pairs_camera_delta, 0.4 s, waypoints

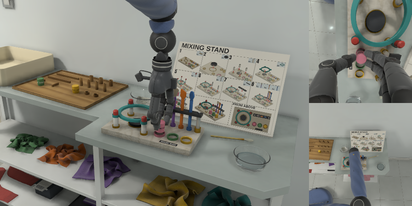R 17 59 984, -3 91 40, 40 -36 84, 21, tips 0 -23 176, 15 19 177, -15 22 178. Base. Camera 518, 3 -92 -40

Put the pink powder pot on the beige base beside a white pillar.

position x=+0 y=+9 z=+4 grip=-15 thumb thumb_x=+0 thumb_y=+7 thumb_z=-2 index index_x=+0 index_y=-5 index_z=-2 middle middle_x=+0 middle_y=-7 middle_z=-2 | base forward=+0 left=+0 turn_left=+0.0
